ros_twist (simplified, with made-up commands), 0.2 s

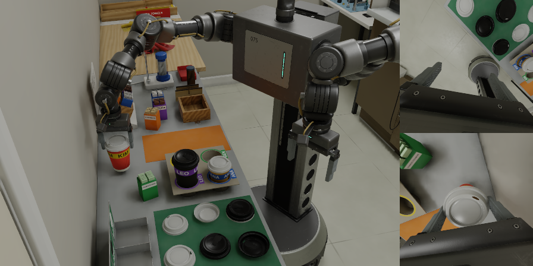R 664 -226 125, 0 0 -100, 76 -64 0, 91. L 435 415 282, 0 0 -100, 0 -100 0, 110. Base. Camera 1168 841 955, -53 -63 -57, -75 66 -3

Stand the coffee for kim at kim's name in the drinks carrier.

right_twist: {linear: {x: -0.071, y: 0.054, z: 0.041}, angular: {x: 0.00, y: 0.00, z: 0.00}}
right_gripper: {position: 0.088}
left_twist: {linear: {x: 0.000, y: 0.000, z: 0.000}, angular: {x: 0.00, y: 0.00, z: 0.00}}
left_gripper: {position: 0.110}
cmd_vel: {linear: {x: 0.000, y: 0.000}, angular: {z: 0.00}}
